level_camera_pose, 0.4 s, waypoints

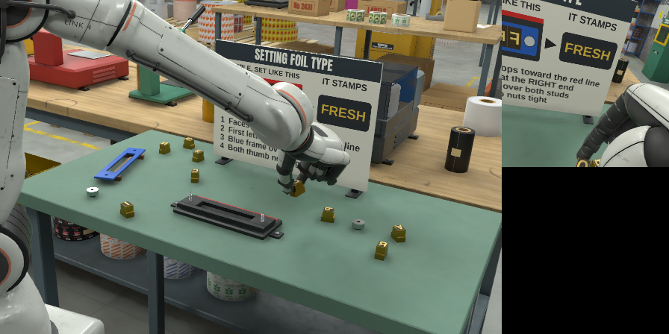R 109 454 1067, -13 90 41, 74 -19 64, 6, tips 21 48 176, 22 86 178, 10 64 89, -15 61 79, -31 59 72. Base. Camera 553, 2 37 93, 100 -4 0
R527614517487590541574481564006t500500500i500500500m500500500r500500500l500500500 B500500500

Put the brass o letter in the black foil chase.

R511616514461586534557494582000t501514496i502487495l501499501
